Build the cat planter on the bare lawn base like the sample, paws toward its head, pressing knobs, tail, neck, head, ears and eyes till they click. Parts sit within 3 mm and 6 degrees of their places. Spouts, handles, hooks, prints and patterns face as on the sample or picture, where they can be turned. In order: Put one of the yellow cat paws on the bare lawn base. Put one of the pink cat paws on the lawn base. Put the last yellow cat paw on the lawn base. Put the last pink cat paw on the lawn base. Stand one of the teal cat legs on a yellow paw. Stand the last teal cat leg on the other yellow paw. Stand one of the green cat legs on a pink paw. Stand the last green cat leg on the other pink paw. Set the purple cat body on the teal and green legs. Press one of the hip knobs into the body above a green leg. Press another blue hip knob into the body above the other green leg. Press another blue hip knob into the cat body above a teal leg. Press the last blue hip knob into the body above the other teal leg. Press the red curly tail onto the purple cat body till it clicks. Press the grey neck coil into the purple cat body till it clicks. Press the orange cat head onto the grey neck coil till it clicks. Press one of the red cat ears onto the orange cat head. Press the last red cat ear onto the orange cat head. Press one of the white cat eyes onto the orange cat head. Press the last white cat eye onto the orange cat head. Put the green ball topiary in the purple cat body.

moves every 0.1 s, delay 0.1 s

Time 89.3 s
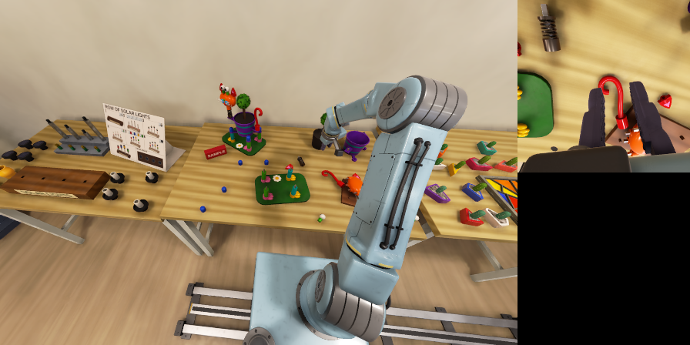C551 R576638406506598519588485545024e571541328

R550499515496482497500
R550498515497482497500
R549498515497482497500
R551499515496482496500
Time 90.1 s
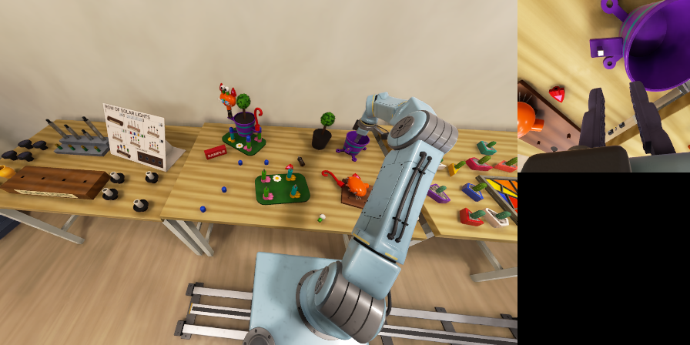C551 R620638419507599512553486584024e595564336

R516513509500497499500
R506509505
hold
hold
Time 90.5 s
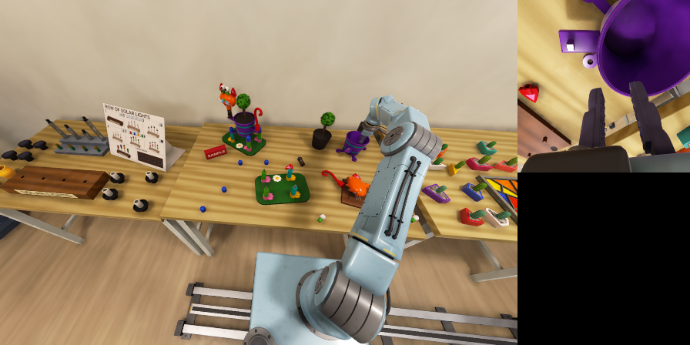C551 R626643422507599512549486586024e598574340

hold
R496509503
R492518506500500501500
R492524507
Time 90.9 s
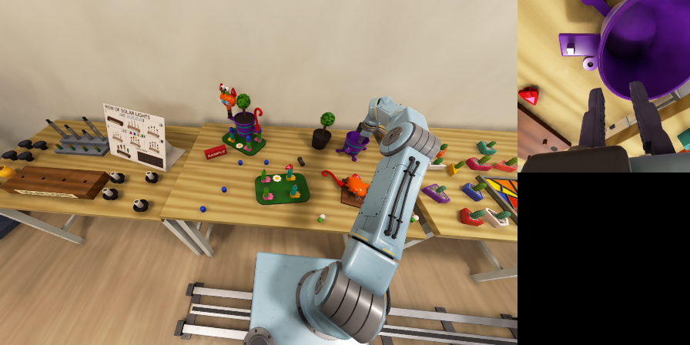C551 R625645423507599512549486586024e598575341

R495523505
R498519503501501500500
R500514503
R501507502
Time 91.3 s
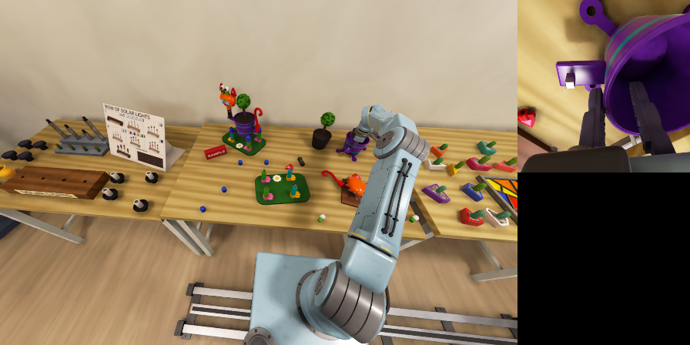C551 R623654425506599512550486586024e597580343

hold
hold
R500500499500500500476
R500500500
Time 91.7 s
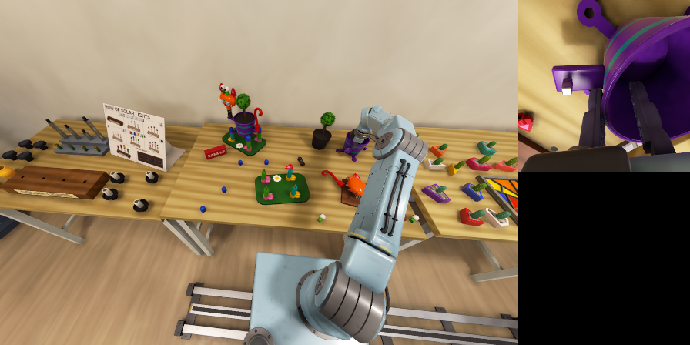C551 R623655426506599513550486586024e597582344

hold
hold
hold
hold
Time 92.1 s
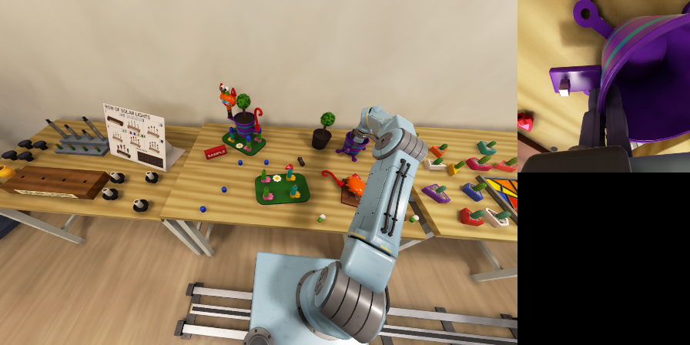C551 R623655426506599512550486586002e597582344

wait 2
R500489500
R498478499
R489468494e497473490
R477465488501503500500e494460484
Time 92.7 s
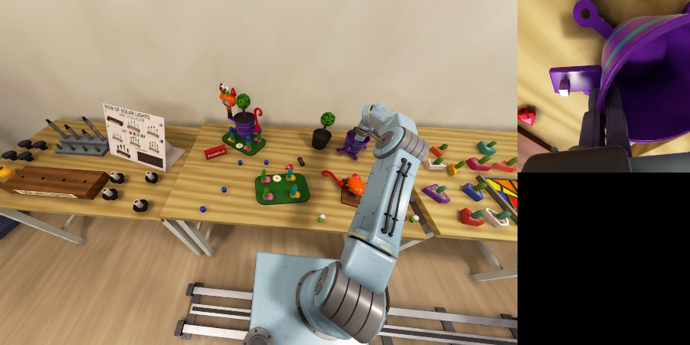C551 R622650425506599512550487586002e596576342

R467468482501506500500e488453482
R460477479500507500500e483456482
R457483478500508500500e480460483
R456483477500509500500e478462483
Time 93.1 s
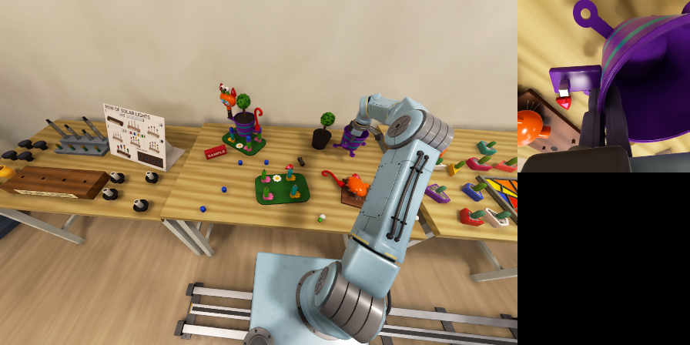C551 R610639418507599512556487582002e592562336

R455484476500509500500
R455486477500508500500
R455487477500508500500
R456487477500508500500
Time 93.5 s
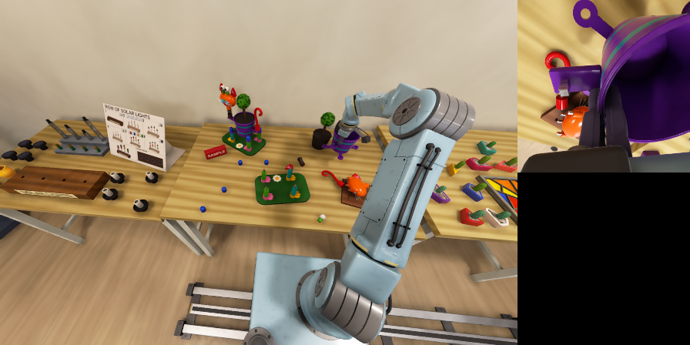C551 R590633408508599510566487574002e582546329

R455489477500508500500
R455489477500508499500
R454490477500508500500
R454490477500508500500
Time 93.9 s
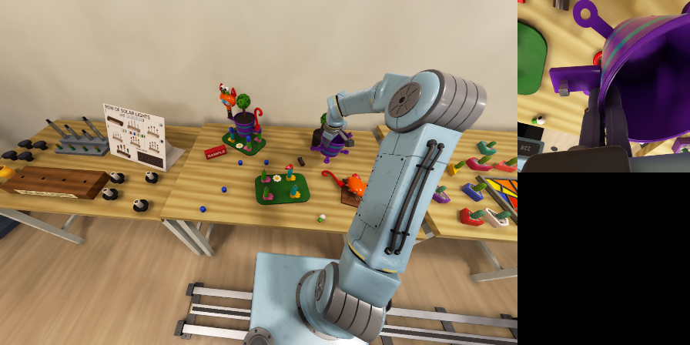C551 R571628398510599509575487565002e570536322

R454491477500508500500
R455492477500508500500
R454493476500508500500
R454493477500508500500
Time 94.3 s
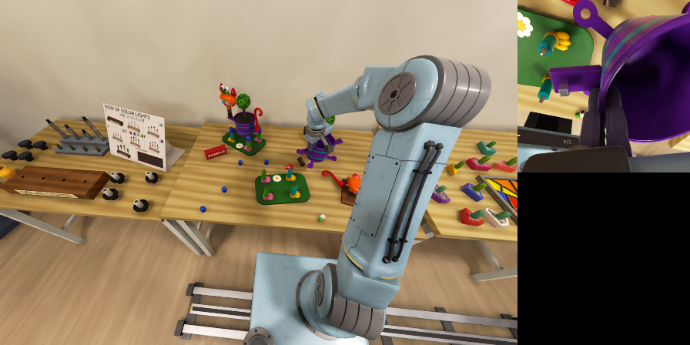C551 R551624387510599507582487555002e559529316

R454494477500508499500
R455495477500508499500
R454497476500509500500
R455499476500508500500
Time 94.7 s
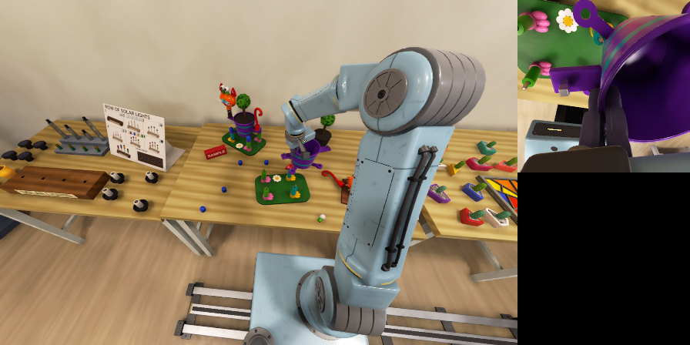C551 R531622376512599505589487544002e549525310

R456503478500507500500
R459507479500505500500e485501500
R472511486500503500500
R485513492
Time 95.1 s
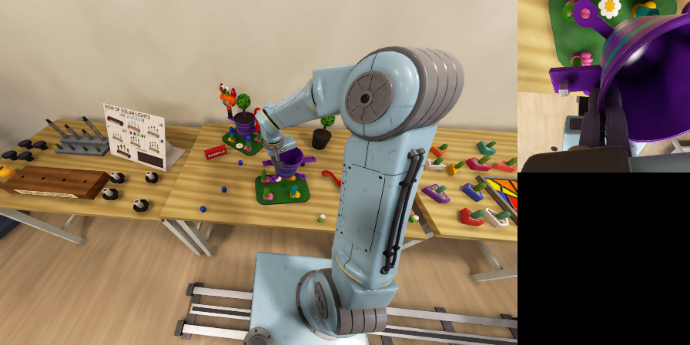C551 R512623366512599504593487534002e541525308

R494509497
hold
hold
hold
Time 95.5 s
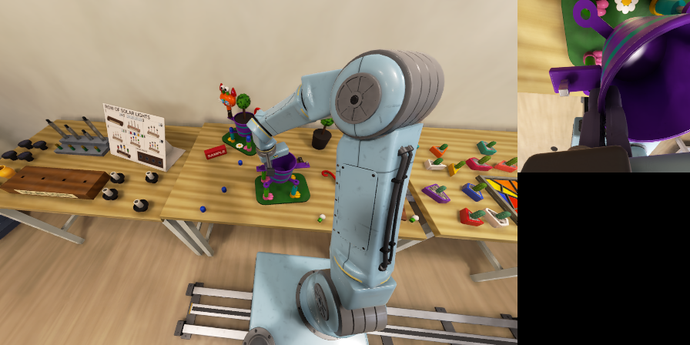C551 R508627364512599504593488534002e539526310

R501505502500502498500
R501510504501504497500
R501512504
R500509501
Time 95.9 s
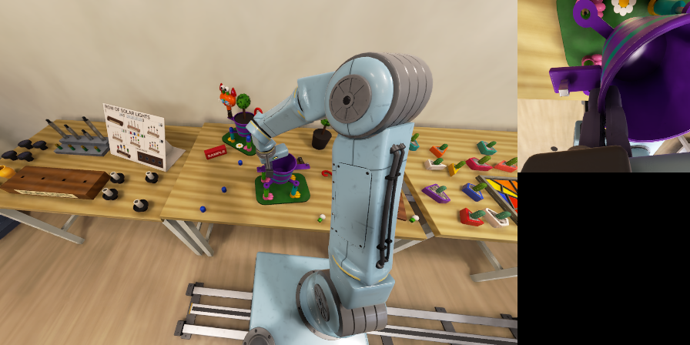C551 R508630365514599504594485530002e538527312

R501509500
R500510500
R500509500
R500506500500500499500
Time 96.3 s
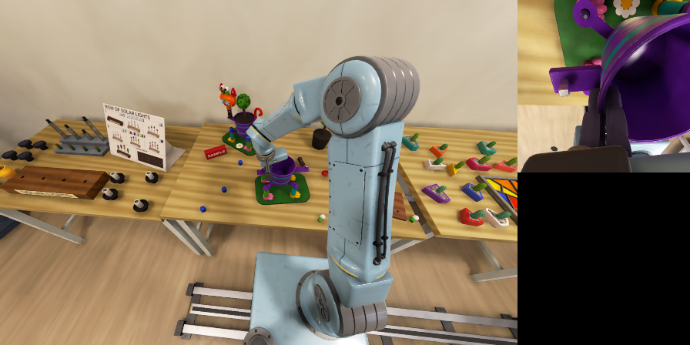C551 R508635365514599504594485530002e537529314

R500503500
hold
hold
R500499500
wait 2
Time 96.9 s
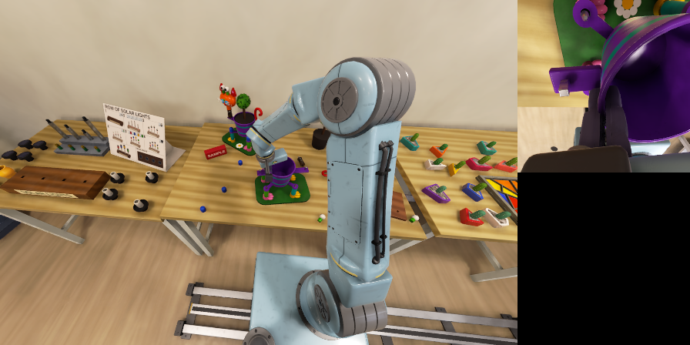C551 R508636365514599504594485530002e536529315

hold
R500500500500500500510
hold
hold
hold
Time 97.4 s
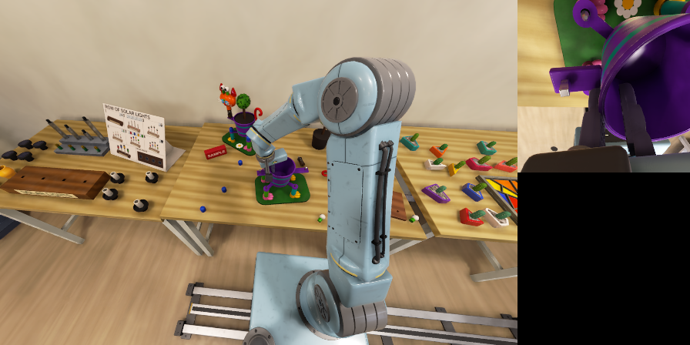C551 R508636365514599504594485530016e536529315

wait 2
R497502499
R495503498
R496502499
R499500500
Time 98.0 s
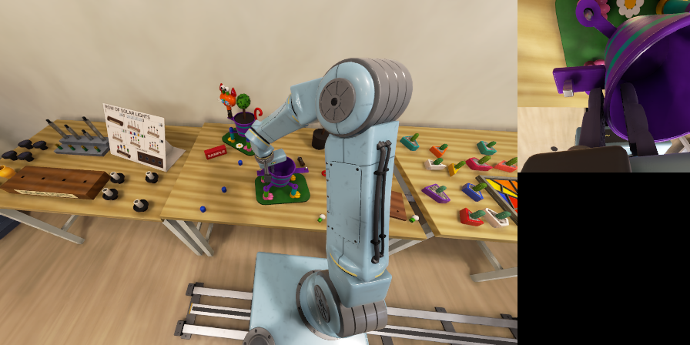C551 R507637365514599504594485530016e536530316

hold
hold
R500488500
R498477500
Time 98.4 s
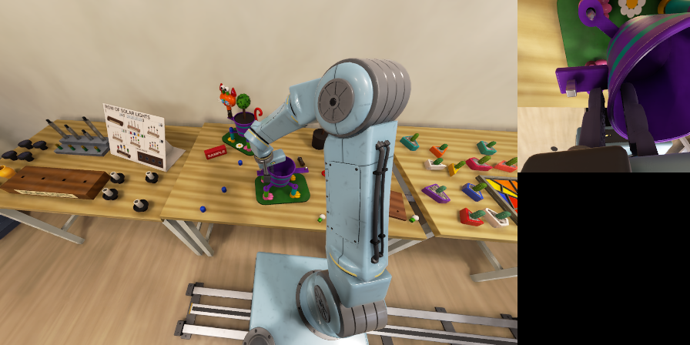C551 R507636365515599503594485530016e535530316

R489471499499500500500
R477472500497499500523
R463489499494498500500
R452507499492498501500
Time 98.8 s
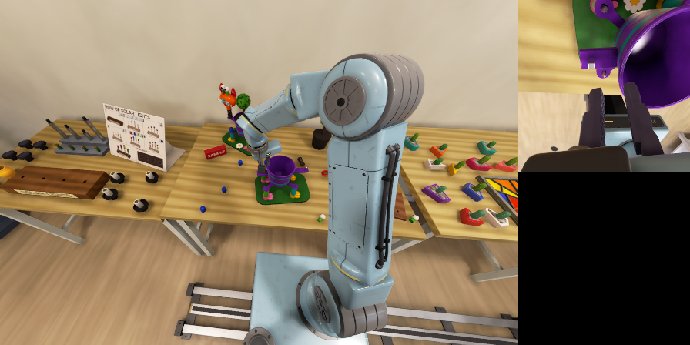C551 R500624365514599501594486532023e535527311

R448520499491498501500
R451523498492498501500
R452526498492497501500
R453529499492497501500
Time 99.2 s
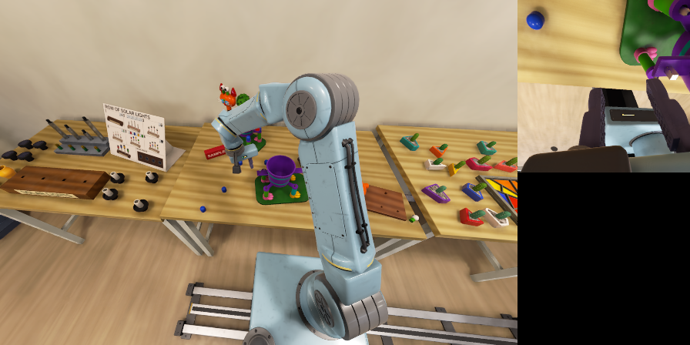C551 R478633364513598489593491536039e524537322

R455532499492498501500
R458533498492498501500
R464536499493497501500
R470538500494498501500
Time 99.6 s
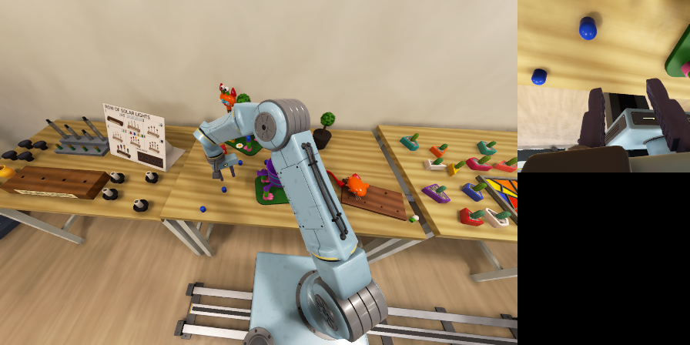C551 R459647363513596477592497540039e511553333

R482532501496499501500
R493523501
R500512501500500500500
hold
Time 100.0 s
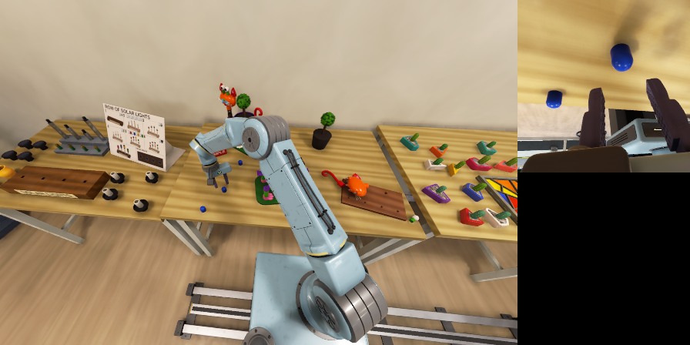C551 R452659363513595472591500542039e503566338

hold
R500499500
hold
hold
R502508502
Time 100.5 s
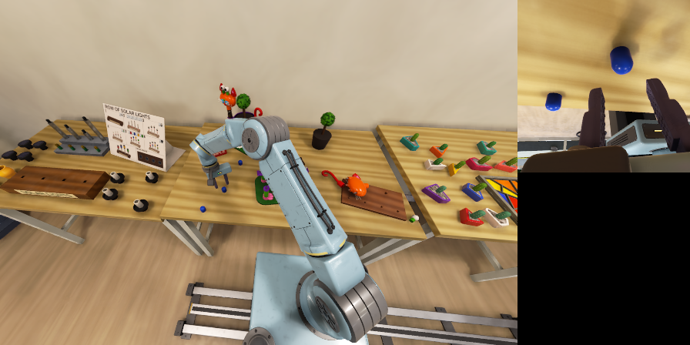C551 R452659363513595472591500542039e503566339

R504516503e503511508
R505520504499500500500e503513509
R504519503e500512507
R503516501
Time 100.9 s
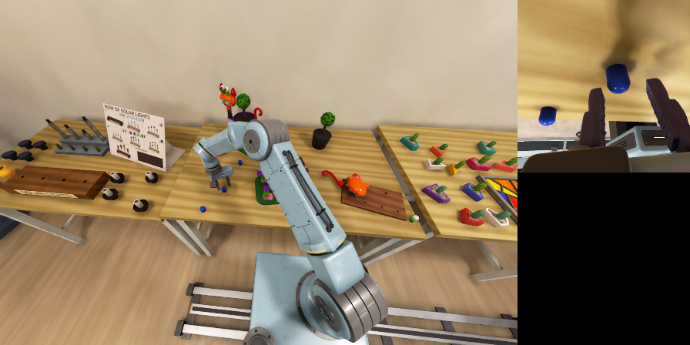C551 R454666365513595471591500542039e503570341

R503511501
R502506501
hold
hold
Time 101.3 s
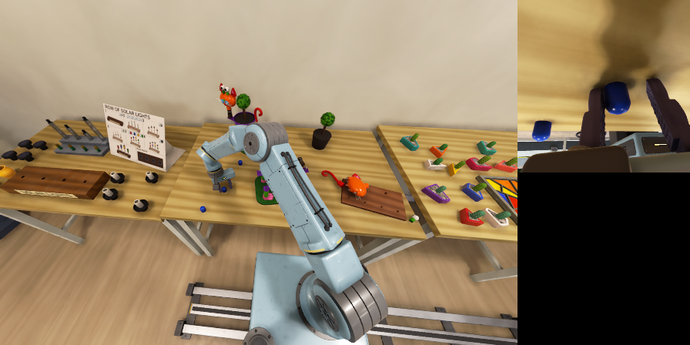C551 R455670365513595471591500542039e503573343

R500500500500500500477
hold
hold
hold
hold
